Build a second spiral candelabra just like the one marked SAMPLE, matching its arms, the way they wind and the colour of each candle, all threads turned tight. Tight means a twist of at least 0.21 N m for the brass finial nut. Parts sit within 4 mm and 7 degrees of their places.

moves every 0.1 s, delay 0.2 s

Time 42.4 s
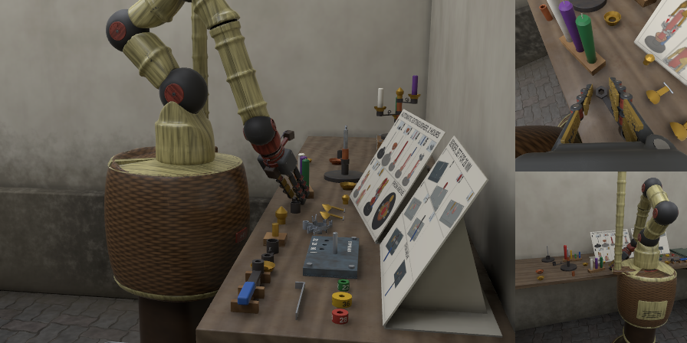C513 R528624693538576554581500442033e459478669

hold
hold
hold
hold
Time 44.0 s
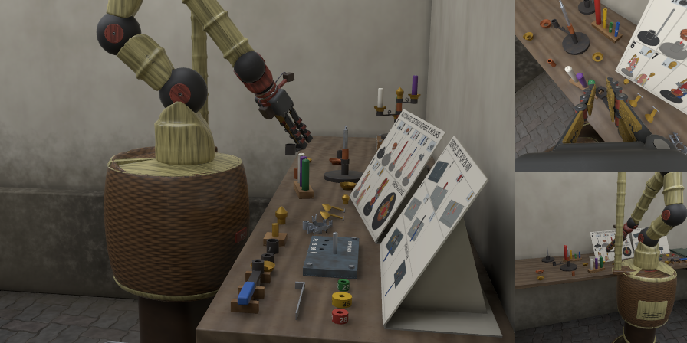C513 R532584701552576539561499421023e424455671

R515485539501509499500
R516490543501510500500
R518494548501512500500
R520497552500513499500
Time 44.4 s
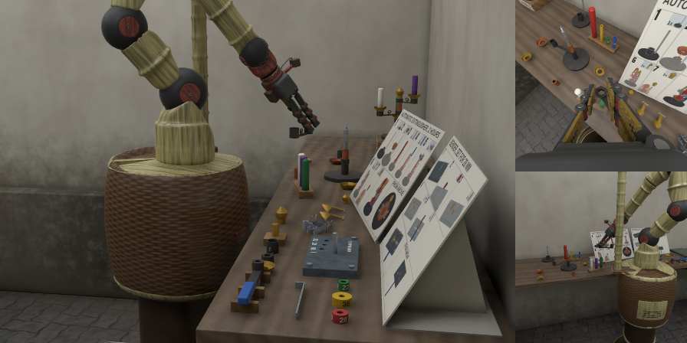C513 R538576716557576532549499413023e430452662

R519498553500513499500
R519497553501513499500
R519498553501513499500
R519498552501513499500
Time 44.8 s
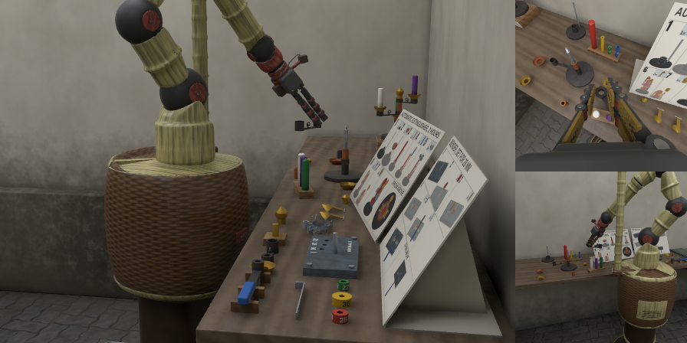C513 R546575737562576520532499405023e448453669

R519498551501513500500
R518497547501511500500
R516498542500510499500
R514501527500507499500
